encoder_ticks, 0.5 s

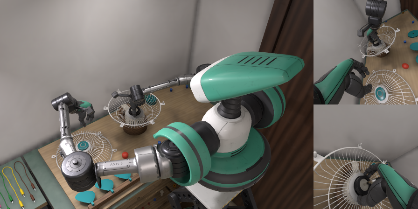R joints 80 10 -94 76 44 -93 109, 545 -3 139, 0 1 -100, 78 -63 0, 64, tips 14 7 124, 24 85 126, 6 86 125, -10 41 60, -22 40 54. L joints 78 63 -75 86 107 -64 -43, 528 272 234, 0 0 -100, -50 87 1, 26, tips 15 -26 124, 24 -67 125, 6 -67 125, -10 -40 66, -21 -39 59. Torso joints 350. Base. Camera -349 637 1159, 56 -49 -67, -64 -77 4
2955,2157,977,2918,2553,995,3289,64,14,7,124,24,85,126,6,86,125,-10,41,60,-22,40,54,2933,2762,1196,3030,3269,1324,1563,26,15,-26,124,24,-67,125,6,-67,125,-10,-40,66,-21,-39,59,350,0,0,2048

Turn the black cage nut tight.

2982,2355,945,3079,2609,1411,2734,63,15,8,124,24,86,125,6,86,125,-10,40,64,-21,39,57,2932,2762,1196,3029,3269,1325,1562,26,15,-26,124,24,-67,125,6,-67,125,-10,-40,66,-21,-39,59,350,0,0,2048
